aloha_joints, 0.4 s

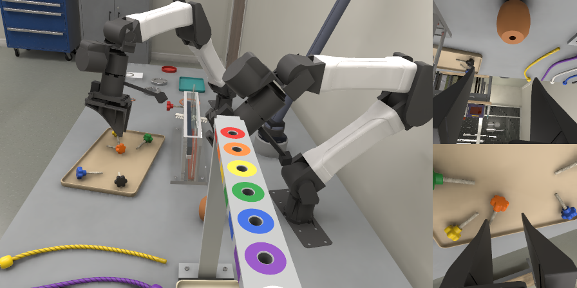R joints 32 41 60 65 88 48, 439 -16 75, 18 15 -97, 25 95 20, 42. L joints 7 -45 138 48 88 -8, 261 274 121, 62 -11 -77, 25 97 6, 75. Camera 471 832 510, -29 -83 -48, -96 28 11
[0.130, -0.786, 2.412, 0.830, 1.540, -0.135, 1.00, 0.563, 0.708, 1.055, 1.140, 1.539, 0.835, 0.57]

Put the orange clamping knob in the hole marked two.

[0.130, -0.786, 2.412, 0.830, 1.540, -0.135, 1.00, 0.577, 0.737, 0.989, 1.166, 1.537, 0.561, 0.57]
